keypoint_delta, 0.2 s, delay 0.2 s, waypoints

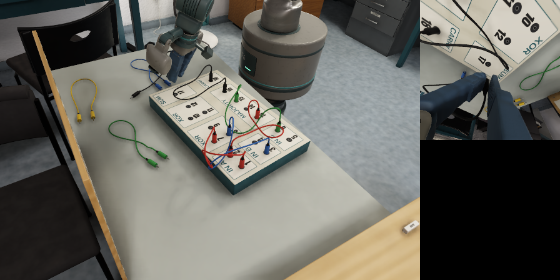R -95 523 807, -28 95 16, -56 -2 -83, 10. Base. Camera 1402, 2 70 72, 100 -3 0

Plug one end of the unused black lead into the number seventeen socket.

R513534492485496500495496516 B500501500
